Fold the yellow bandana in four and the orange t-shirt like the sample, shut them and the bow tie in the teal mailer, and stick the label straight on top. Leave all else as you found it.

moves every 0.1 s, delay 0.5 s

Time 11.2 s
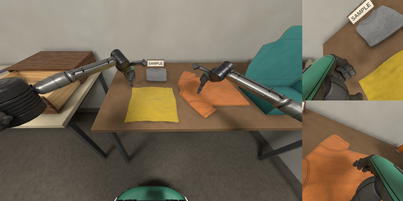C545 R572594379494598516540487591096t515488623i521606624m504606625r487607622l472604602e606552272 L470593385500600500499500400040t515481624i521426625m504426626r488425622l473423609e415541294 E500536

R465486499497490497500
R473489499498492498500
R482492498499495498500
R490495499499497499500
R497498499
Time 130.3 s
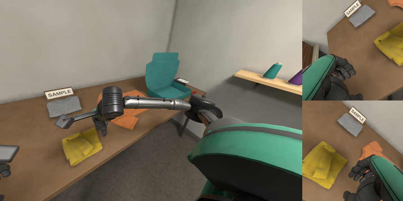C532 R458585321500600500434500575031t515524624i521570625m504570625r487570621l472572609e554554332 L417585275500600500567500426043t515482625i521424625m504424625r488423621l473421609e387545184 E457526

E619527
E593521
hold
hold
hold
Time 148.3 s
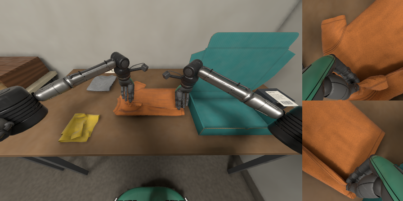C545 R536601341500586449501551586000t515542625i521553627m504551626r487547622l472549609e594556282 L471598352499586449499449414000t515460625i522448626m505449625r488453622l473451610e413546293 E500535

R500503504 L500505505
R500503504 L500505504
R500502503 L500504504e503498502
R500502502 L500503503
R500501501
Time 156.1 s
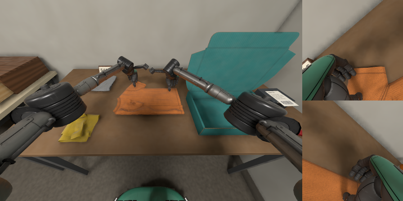C545 R531605388513599497522501598036t515521624i521572625m504572625r487573622l472575609e567554294 L472605401500600500499500400039t515480624i521426625m504426625r487425621l473423609e438547298 E500535

R501503499 L500503500
R501503499 L500503499
R501503500 L500502499
R500503500 L500503500
R500504500
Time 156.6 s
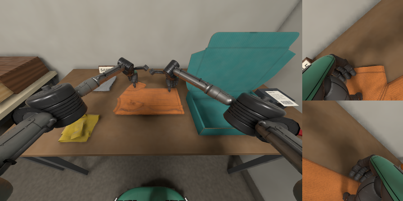C545 R531606388513599497522501598036t515521624i521572625m504572625r487573622l472575609e567554294 L472606401500600500499500400039t515480624i521426625m504426625r487425621l473423609e438548298 E500535

Rt500500501i500500501 L500503500499500500500t500501501
hold
Lt501501501
hold
Ri500501500 Lt501502500
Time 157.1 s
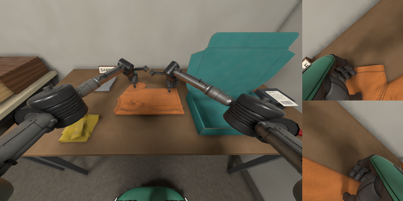C545 R531607388513599497522500598036t515521624i521572625m504572625r487573622l472575609e567555294 L472607401500600501499501400039t515480624i521426625m504426625r487425621l473423609e439548298 E500535

R501504500t500506500i500494500m500495500r500495500l500496500 Lt500495500i500504500m500505500r500505500l500506500
hold
Rt500506500m500495500r500495500l500496500 L500503500499500500500i500504500r500505500
R501503500t501507499i500493499m500495500r500494500l500495500 Lt501495500i500504500m500505500r500505500l500505500
Rt501507499m500495500r500495500l500495500 Lt501494500i500504500m500505500r500505500l500505500
Ri500494500m500495500r500494500l500495500 Li500504500r500505500l500505500
R500504501i500496500m500495500r500494500l500494500 Lt500494499i500504500m500505500r500505500l500505500
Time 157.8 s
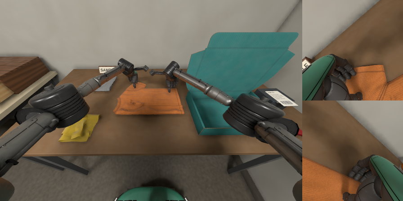C545 R531607388513599497522500598035t515522625i521572626m504571625r487572622l472574609e567555294 L472607401501600500499500400037t515479624i521427625m504427625r487426621l473424609e440548299 E500535

Rt500504500i500496500m500495500r500494500l500494500 Lt500494499i500504500m500505500r500505500l500505500
R500504500i500495500m500495500r500494500l500494500 Li500504500r500505500l500505500
Rt500504500i500495500m500495500r500494500l500494500 Lt500496500i500504500m500505500r500505500l500505500
Rt501505500i500494500m500495500r500494500l500494500 Lt500497500i500504500m500505500r500505500l500505500
Rt501506500i500493500m500495500r500494500l501494500 Lt500496500i500504500r500505500l500505500
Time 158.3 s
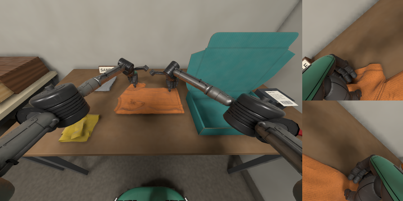C545 R531607388513599497522500598018t515529624i521562625m504563625r487563622l472567609e567555294 L472607401501600499499499400024t515473625i521433625m504435625r488435621l472433609e440548299 E500535

R500504499t501506500i500492499m500495500r500494500l501494500 L499504500t500496500i500504500m500505500r500505500l500505500
R500504499t501506500i500491499m500494500r500495500l500494500 Lt500495500i500504500m500505500r500505500l500505500
Rt500506500i500492498m500494500 Lt500495500i500504500r500505500l500505500
Rt500507499i500494498l500497499 Lt500495500i500505500m500505500r500505500l500505500
Rt500508499 L499503501t500494500i500505500m500505500r500505500
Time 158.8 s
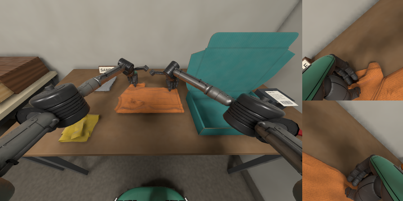C545 R531607388513599497522500598009t514533625i521558626m504556625r487554622l472557610e567555294 L472607401501600500499500400012t515468624i521439625m504442625r487442622l472441609e440548299 E500535

R501504501t501508499 Lt500493500i500505500m500505500
Rt501505499i499500500m500498499 Li500506499m500505499
Rt502507497i499498499m501497498 L499504500t500497499i500507499
Rt502511495i499495498m501496498 Lt500492498i500504499m501503499
Rt502512496i500494498 Lt500487496i499506498m501504498
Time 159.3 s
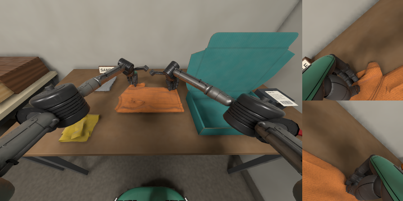C545 R531607388513599497522500598000t514539625i521549625m504548626r487548622l472550609e567555294 L472607401501600500499500400002t515463625i521444625m504448625r487450622l472449609e440548299 E500535

Lt501483495i499507498m501504498
hold
R501504500t502511496 Lm500505498
hold
hold
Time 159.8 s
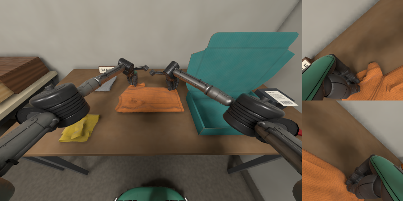C545 R531607388513599497522500598000t514542624i521549625m504547625r487547622l472549609e567555294 L472607401501600500499500400000t515463626i521449626m504451626r487453622l472451609e440548299 E500535

Lt501483495
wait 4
Rt502514495i498492497m500496498 Lt501480493i499510496m501506497
Rt503524490i498487495m500493496 Lt502471488i498515494m501508496
Rt505531485i497483492m501491495 Lt503463482i498519491m502510494
Rt505530485i497483492
Rt505528485 L499503501i499520491m501511494
hold
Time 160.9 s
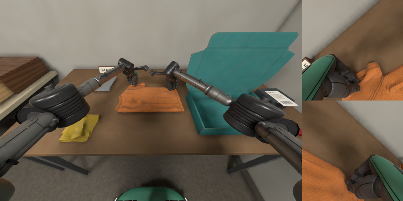C545 R531607388513599497522500598000t514542624i522549625m504547626r487547622l472549609e567555294 L472607401501600500498500400000t516462626i521448626m503451626r487453622l472451609e440548299 E500535

Lm497512494
hold
hold
R501502500 L500501500
R501500500500500500500 L501499500500500500500
